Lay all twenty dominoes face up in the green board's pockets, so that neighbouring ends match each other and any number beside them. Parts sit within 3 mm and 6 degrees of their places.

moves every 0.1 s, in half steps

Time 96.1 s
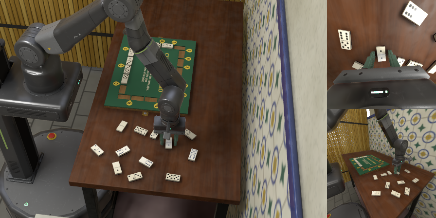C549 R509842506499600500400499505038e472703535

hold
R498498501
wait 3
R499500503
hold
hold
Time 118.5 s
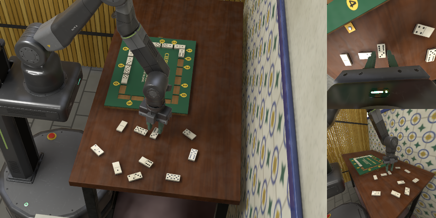C549 R496838518500600500590500457032e467694542

R498512501
R498516501
R498516501
R498514501
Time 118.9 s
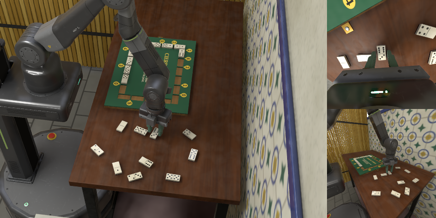C549 R496841518500600500590500457032e469697542

R498510501
hold
R500500500
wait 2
R498498501500500500483
hold
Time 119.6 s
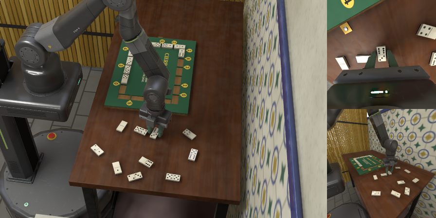C549 R496842518500600500590500457032e470698541

hold
hold
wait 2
R498496501
R498484501
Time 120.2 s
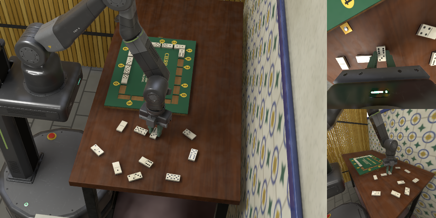C549 R496842518500600500590500457023e470698541

R499470503500500500490
R502452513
R507440530500498500500
R513442561500494500500
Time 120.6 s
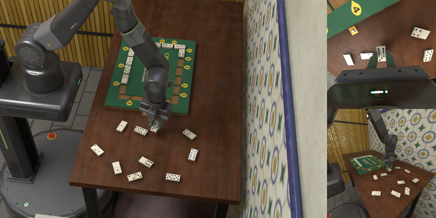C549 R497833521500600500590500457023e464691545

R522456587500492500500
R527472601500490500500
R529484604502490499500
R527494605502490499500
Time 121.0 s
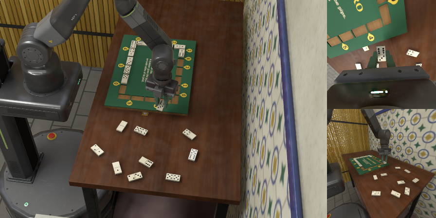C549 R503826542500600499593500464023e461687559

R527498605500490500500
R528498607500490500500
R528498607502492499500
R527500605502492499500
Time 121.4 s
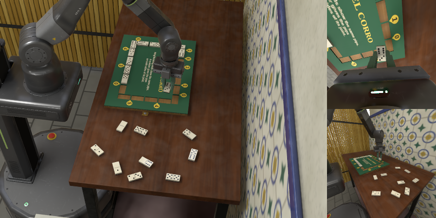C549 R510826566500600499595500470023e461688574

R529500604502490499500
R529498604502490499500
R526498604502490499500
R526500599500490500500
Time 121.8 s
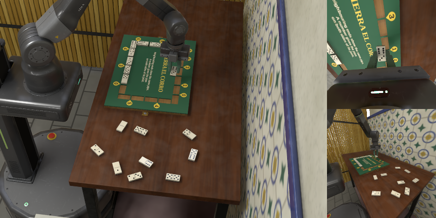C549 R516826589500600500597500478023e462692587

R525504593500490500500
R522508583502492499500
R519514571502492499500
R516520557502494499500
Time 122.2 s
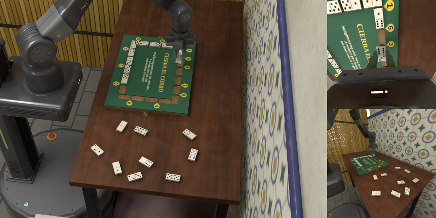C549 R522828608500600499599500484023e463698597

R510526542500496500500
R505528527
R502526513
R499520503502500499500
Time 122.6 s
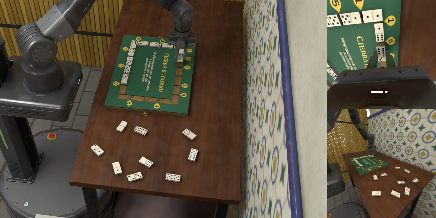C549 R524834615500600499599500486023e466704602

R499512498
hold
hold
R497498499
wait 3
R498498496
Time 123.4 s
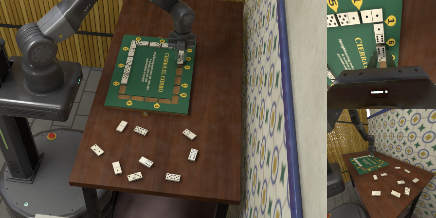C549 R524836615500600500599500486023e467705602

hold
hold
hold
R497502499
R497508499
